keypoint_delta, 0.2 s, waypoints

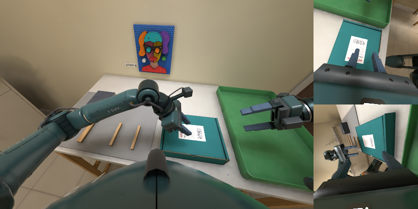R 317 319 232, -83 54 13, 54 84 -7, 93. L 115 359 230, 67 74 -8, -13 1 -99, 38. Base. Head 0 46. Camera 502, 0 72 70, 100 0 0

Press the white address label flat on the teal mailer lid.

R500501499500497500499498501 L462479489492500443507500549 B500500500
